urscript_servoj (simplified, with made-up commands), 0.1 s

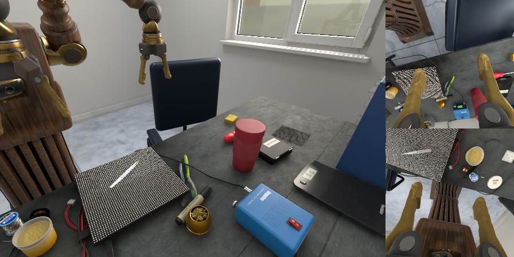R joints 115 3 82 82 115 87 -103, 427 59 255, 0 0 -100, 0 -100 0, 100. L joints 153 -9 -54 123 35 -53 -72, 294 444 242, -1 0 -100, 0 100 0, 100. Torso joints 319. Camera 909 61 445, -63 59 -51, 68 73 1
right: servoj([2.0131, 0.0506, 1.4342, 1.4394, 2.0070, 1.5238, -1.7930])
right: rq_move(0)
left: servoj([2.6725, -0.1582, -0.9393, 2.1415, 0.6056, -0.9237, -1.2569])
left: rq_move(0)
set_torso([0.319])

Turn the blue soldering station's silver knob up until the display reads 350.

right: servoj([2.0122, 0.0526, 1.4332, 1.4418, 2.0068, 1.5234, -1.7931])
left: servoj([2.6724, -0.1596, -0.9366, 2.1453, 0.6073, -0.9219, -1.2567])
left: rq_move(102)
